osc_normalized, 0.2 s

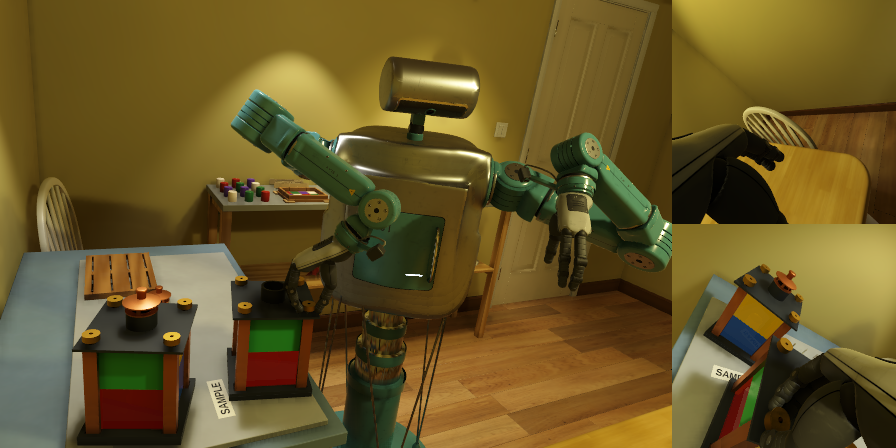R 450 -146 978, 0 0 -100, 8 -100 0, 18, tips 15 30 124, 24 63 125, 6 63 125. L 379 285 1100, 0 0 -100, -100 0 0, 96, tips 15 12 123, 21 -106 124, 4 -106 125. Base. Camera 1240 -11 1384, -95 -12 -29, -16 98 11

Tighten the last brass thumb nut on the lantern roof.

[0.003, -0.007, 0.008, 0.002, -0.005, 0.236, 0.94, -0.005, -0.044, 0.012, 0.006, 0.024, 0.009, 0.000, 0.016, 0.008, 0.000, 0.000, 0.000, 0.000, 0.000, 0.000, -1.00, 0.000, 0.000, 0.000, 0.000, 0.000, 0.000, 0.000, 0.000, 0.000, 0.000, 0.000, 0.000]
